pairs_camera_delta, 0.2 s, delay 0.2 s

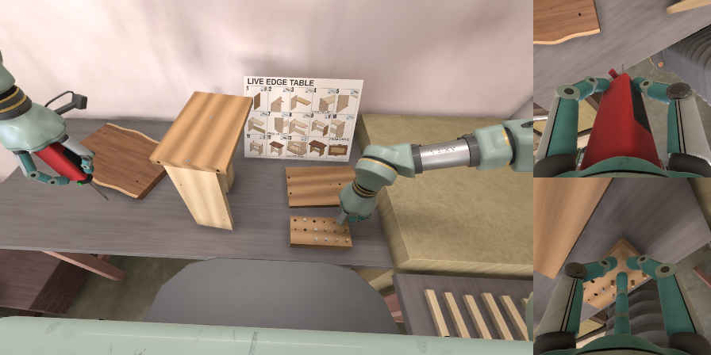R 237 118 647, 0 61 79, 21 78 -59, 17, tips 0 -17 147, 14 8 146, -14 8 146. L -415 -21 474, 0 60 80, 100 4 -4, 39, tips 0 25 145, 21 -16 146, -30 -11 145. Base. Head 2 53. Camera 1524, 0 -60 -80

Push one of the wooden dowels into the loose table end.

R: position x=+2 y=+0 z=+1 rotation rx=+0.1 ry=-0.2 rz=+0.1 grip=+1 thumb thumb_x=+0 thumb_y=+1 thumb_z=-1 index index_x=+0 index_y=+0 index_z=+0 middle middle_x=+0 middle_y=+0 middle_z=+0 | L: position x=+2 y=-2 z=-1 grip=-15 thumb thumb_x=-1 thumb_y=-32 thumb_z=-19 index index_x=-41 index_y=+24 index_z=-33 middle middle_x=+44 middle_y=+23 middle_z=-32 | base forward=+0 left=+0 turn_left=+0.0
